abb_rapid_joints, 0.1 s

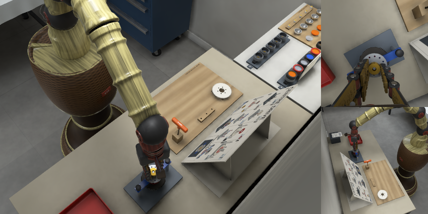R joints 20 31 21 73 0 54 -166, 679 -231 130, 1 0 -100, 55 83 0, 25. Torso joints 243. Base. Camera 908 -507 1039, -34 45 -83, 79 61 1
MoveAbsJ [19.6,31.3,21.1,73.0,-0.1,53.8,-166.0], vmax, fine, tool0;
g_MoveTo 25.5;
Set_torso [242.9];
Set_base [0.0,0.0,0.0];

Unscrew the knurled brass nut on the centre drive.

MoveAbsJ [19.6,31.3,21.1,73.0,-0.1,53.9,-165.9], vmax, fine, tool0;
g_MoveTo 35.7;
